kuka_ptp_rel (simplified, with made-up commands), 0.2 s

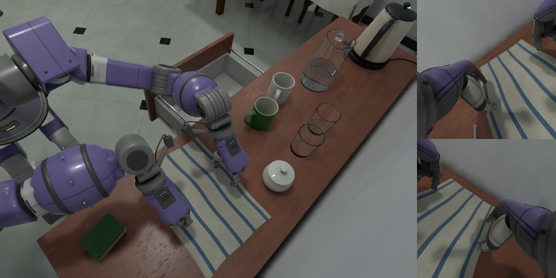R joints 133 -14 -91 62 -119 82 -98, 589 199 899, 1 4 -100, 100 -6 0, 37, tips 15 11 125, 15 82 126, 6 44 75, -10 40 66. L joints 85 55 -21 93 59 -86 13, 600 369 898, 0 -4 -100, -100 6 0, 36, tips 15 -12 125, 16 -82 126, 6 -44 74, -10 -40 66. Torso joints 281. Camera 728 101 1545, -32 41 -85, 70 71 8

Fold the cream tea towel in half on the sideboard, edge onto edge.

R: PTP_REL {A1 -1.94, A2 -1.23, A3 -1.53, A4 -1.46, A5 -1.21, A6 -1.63, A7 0.74}
L: PTP_REL {A1 -3.38, A2 0.50, A3 0.59, A4 -0.55, A5 -0.18, A6 3.15, A7 -1.04}
L: GRIP(35.8)
